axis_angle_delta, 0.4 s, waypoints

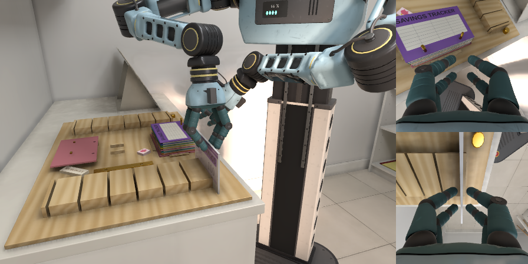R 396 -86 903, 9 11 -99, -77 64 0, 15, tips 19 -15 131, 19 16 131, -19 15 131, -19 -16 132. L 174 -219 886, 6 -70 -71, -91 -34 25, 19, tips 19 18 131, 19 -18 131, -19 -18 131, -19 18 131. Base. Camera 894 213 1140, -79 -51 -34, -54 84 -2

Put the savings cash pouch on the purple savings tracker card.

right position: 0.0 -0.1 0.0; gripper: 0.3; thumb: 0.0 0.6 0.0; index: 0.0 -0.6 0.0; middle: 0.0 -0.6 0.0; ring: 0.0 0.6 0.0
left position: 0.0 0.0 0.0; gripper: 2.0; thumb: 0.0 0.0 0.0; index: 0.0 0.0 0.0; middle: 0.0 0.0 0.0; ring: 0.0 0.0 -0.1
base: 0.0 0.0 0.0
